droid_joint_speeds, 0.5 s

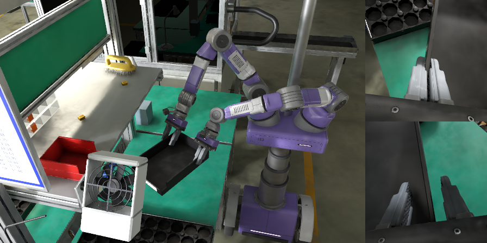R joints 70 10 12 125 125 9 23, 313 -549 250, 53 -31 -79, -51 -86 0, 44. L joints -43 79 33 67 91 -51 79, 414 -384 245, 53 -31 -79, -49 -87 1, 7. Torso joints 299. Camera 1401 -167 1234, -77 -22 -60, -25 97 -3

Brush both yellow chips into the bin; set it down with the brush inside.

[0.01, 0.00, 0.01, 0.00, 0.01, 0.00, -0.01, 0.54, 0.00, 0.00, 0.00, 0.00, 0.00, 0.00, 0.00, 1.00, 0.090]
